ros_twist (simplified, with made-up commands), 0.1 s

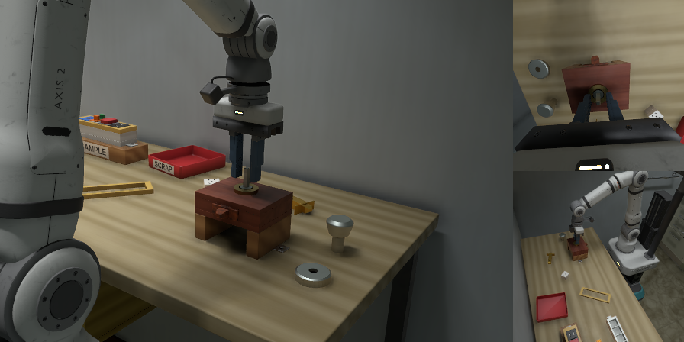R 471 6 122, 0 0 -100, 1 100 0, 28. Camera -210 -453 393, 80 51 -31, 55 -83 4

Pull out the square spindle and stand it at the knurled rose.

twist: {linear: {x: -0.001, y: 0.001, z: -0.005}, angular: {x: 0.00, y: 0.00, z: 0.00}}
gripper: {position: 0.002}
